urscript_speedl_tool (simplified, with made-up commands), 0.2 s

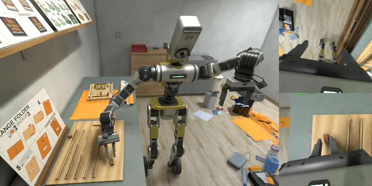R -145 704 564, 15 87 -47, -95 0 -31, 25. L 455 377 609, 0 100 0, -100 0 -9, 110. Base. Camera 1603, 1 48 88, 100 -2 0

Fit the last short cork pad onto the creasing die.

right: speedl(in_tool([0.009, 0.001, 0.056, 0.02, 0.02, -0.02]), a=5)
right: rq_move(198)
left: speedl(in_tool([0.000, 0.000, 0.000, 0.00, 0.00, 0.00]), a=5)
left: rq_move(0)
set_base([0.000, 0.000, 0.00])
